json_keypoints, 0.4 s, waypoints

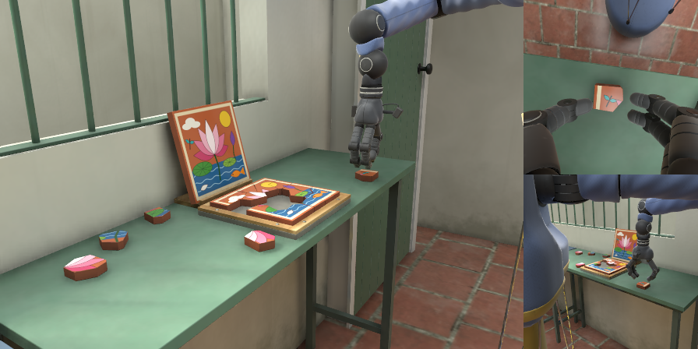R 365 -505 851, 1 0 -100, 57 82 1, 56, tips 0 -40 164, 15 39 166, -15 39 166. Base. Camera 753 711 1189, -7 -96 -28, -100 8 -2
{"arm": {"points": [363.9, -505.5, 970.5, 343.7, -536.2, 850.1, 387.2, -474.0, 850.9], "thumb": [0.0, -39.6, 164.1], "index": [15.2, 38.9, 165.9], "middle": [-15.2, 38.6, 165.8]}, "base": [0.0, 0.0, 0.000]}

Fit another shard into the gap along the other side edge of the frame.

{"arm": {"points": [359.4, -507.7, 966.9, 337.2, -537.1, 846.6, 384.7, -477.9, 847.3], "thumb": [0.0, -39.7, 164.1], "index": [15.2, 38.8, 166.0], "middle": [-15.2, 38.5, 165.9]}, "base": [-0.1, 0.0, 0.000]}
